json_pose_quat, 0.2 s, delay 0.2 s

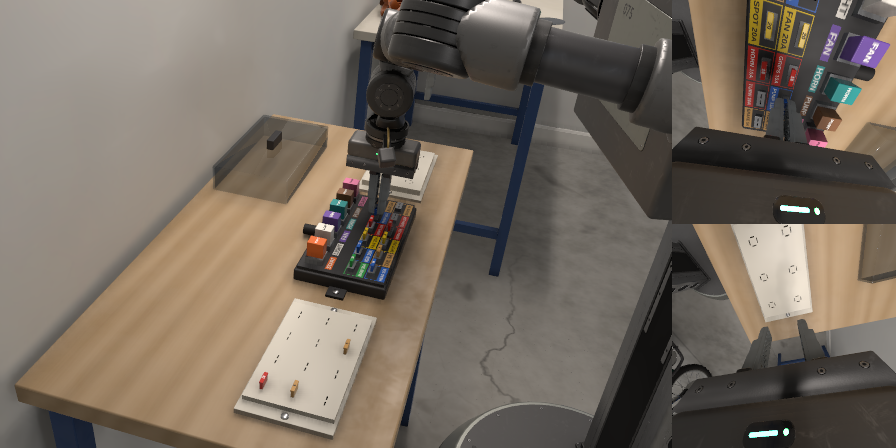R 381 -337 153, 0 0 -100, 96 -27 0, 38. L 456 -68 48, 1 0 -100, 96 -26 1, 4. Camera 552 938 639, -2 -85 -53, -100 -1 7
{"right": {"position": [0.381, -0.337, 0.153], "rotation": [0.002, 0.796, 0.606, 0.000], "gripper": 0.038}, "left": {"position": [0.456, -0.068, 0.048], "rotation": [0.003, 0.795, 0.607, 0.002], "gripper": 0.004}}

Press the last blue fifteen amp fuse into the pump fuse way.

{"right": {"position": [0.384, -0.338, 0.152], "rotation": [0.001, 0.796, 0.606, -0.001]}, "left": {"position": [0.456, -0.067, 0.040], "rotation": [-0.001, 0.795, 0.606, 0.000], "gripper": 0.000}}
